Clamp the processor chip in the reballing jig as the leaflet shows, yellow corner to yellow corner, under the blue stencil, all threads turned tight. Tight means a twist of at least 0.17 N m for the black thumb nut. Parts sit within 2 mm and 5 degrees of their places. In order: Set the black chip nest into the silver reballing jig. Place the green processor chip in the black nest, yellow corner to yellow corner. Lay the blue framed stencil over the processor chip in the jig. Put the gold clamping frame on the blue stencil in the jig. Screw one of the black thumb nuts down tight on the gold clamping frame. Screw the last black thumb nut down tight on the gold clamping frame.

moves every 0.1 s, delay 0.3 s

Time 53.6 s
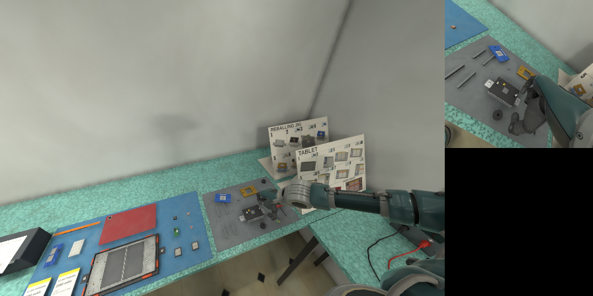C536 R551647344495599489462508592028t516518608i516577609m506544574r490540566l479539560e618558283

R510518494t500503499i501497498m500500497r500500498l500500498
R502511497501499500500t500497500i500497500m499500500r500501500l500500499
Rt500502501m500500501r500500501l500500501
R499500499500500500500t500500501i500500501r500500501l500500501
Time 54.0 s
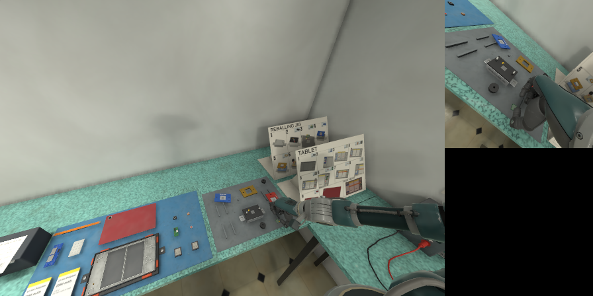C536 R564655340493600499453497588016t517525606i517569607m506544574r490540566l479539560e620552276

Rt501507498i501495498m501500499r500500498l500500499
Rt500501500i500499500m500501500r500500499l501500500
Rt500502500i500498500m500501500
Rt500499501i499502501m500500501r500500501l500500501
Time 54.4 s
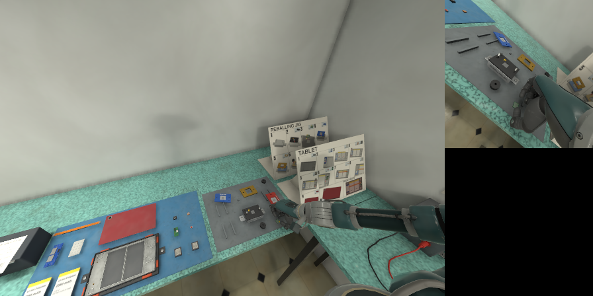C536 R564657340493600500452497588013t517527607i517566607m506543574r490540566l479539560e620554276

R499501499i500501501
R499503500
R500505500
R500506500
R500506500
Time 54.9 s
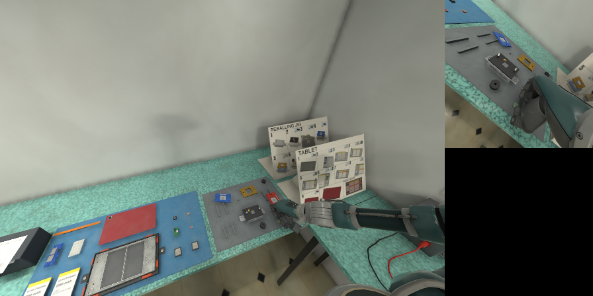C536 R564657340493600500452497588010t517529606i518565608m506544574r490540566l479539560e620554276

R500505500
R499504499
R499504499
R499504499
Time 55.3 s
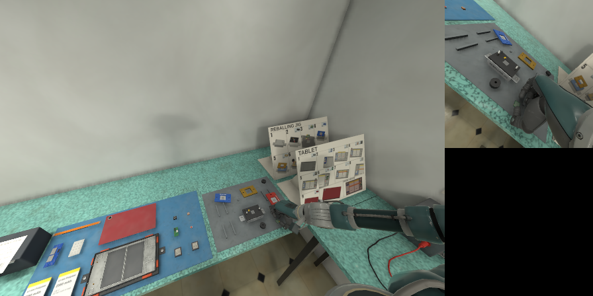C536 R565660341493600499452497588010t517529606i518565608m506544574r490540566l478539560e620555277

R500504499
R500504499
hold
R499499499
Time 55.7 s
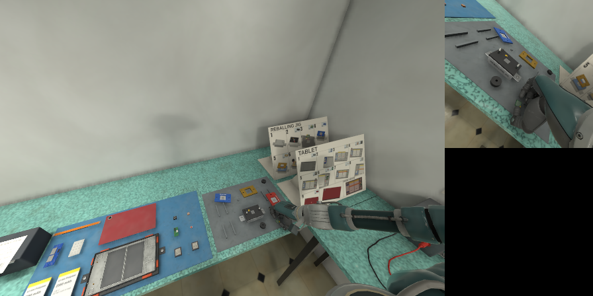C536 R564662341493600499452497588010t517529606i518565608m506544574r490540566l478539560e620557278

hold
hold
hold
hold
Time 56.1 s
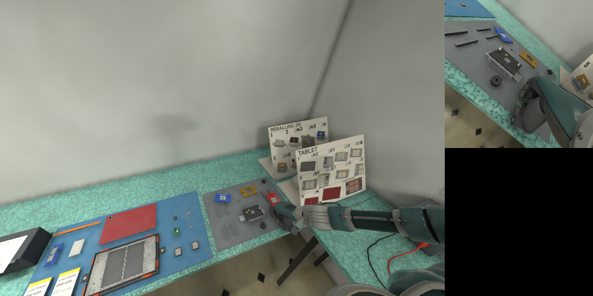C536 R565662341493600500452497588010t517529606i518565608m506544574r490540566l478539560e620557279

hold
R500500499t500505500i500495500
R500501499
Ri501495500
R499501499i501495500
Rt500502500i501495500
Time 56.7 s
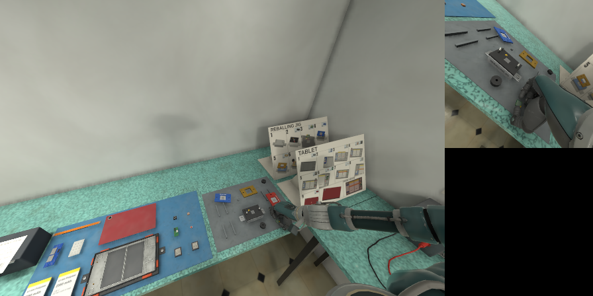C536 R565662341493600499452497588007t517530606i518563608m506544574r490540566l478539560e620557279

Rt500501500i500497500
Rt500500499i500498498m500500499l500500499
Rt500503498i500497497m500500497r500500497l501500497
hold
Ri501495499m500500497r500500497l501501497
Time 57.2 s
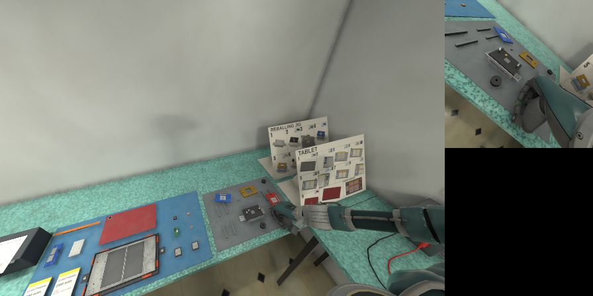C536 R565662341493600500452497588003t517532607i519558609m506544574r490540566l478539560e620557279

Rm500500497r500500497l501500497
hold
Ri501495498m500500497r500500497l500500498
hold
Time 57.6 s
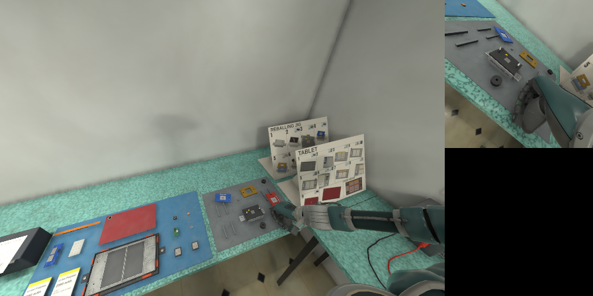C536 R565662341493600500452497588003t517533606i518559608m507544571r490540563l479539557e620557279

Rt500503498m500500497r500501498l500501499
hold
R499500499
R499497499m500501498r499501499l500501499
R499493499
R498487499
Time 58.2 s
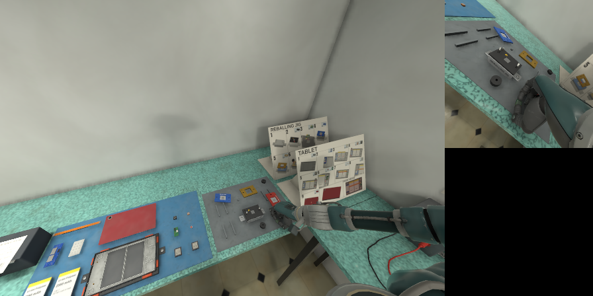C536 R565662341493600500452497588003t518533606i519559608m507544566r490541559l479540553e620557279

R497484499500499500500
R496488499500497500500
R496493499500495500500
R497496499500494500500
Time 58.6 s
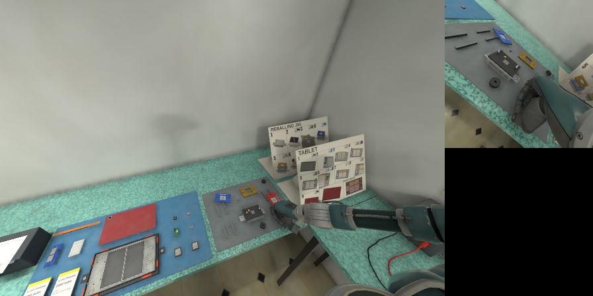C536 R564659341493600500452497588003t518533606i519559609m507545564r490542558l478541553e620555277

R497497499500493500500
R497497499500493501500
R496497498500494501500
R496496499500494500500e497495506
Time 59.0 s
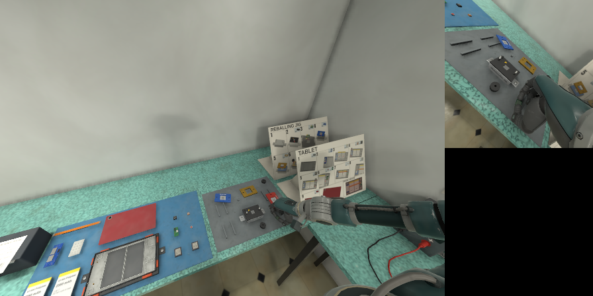C536 R563655341493600499447497585003t518533606i519559609m507545564r490542558l478541553e620552278

R496496499500494500500e498497504
R496496498500493500500
R494497498501491500500e499502502
R491496499501487500500e502508498
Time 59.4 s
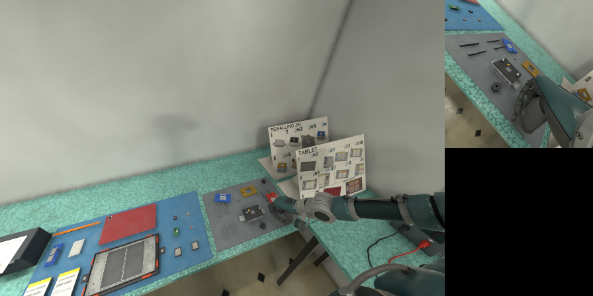C536 R562654342493600498439497579003t518533606i519559609m507545564r490542558l478541553e619549280

R491495500500484500500
R490493502500482501500
R490495501500478501500
R488494502501472501500
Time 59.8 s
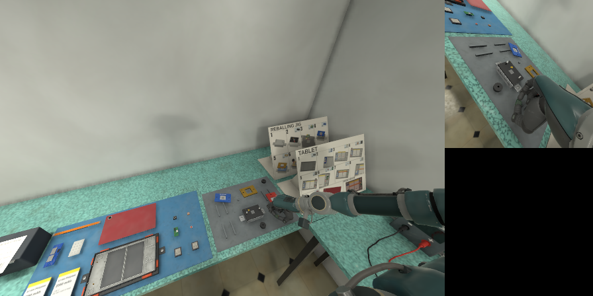C536 R562653342493600497429497570003t518533606i519559609m507545564r490542558l478541553e619549280

R488494503501468500500
R488495503500467500500
R489496502500467500500
R489496502500467500500
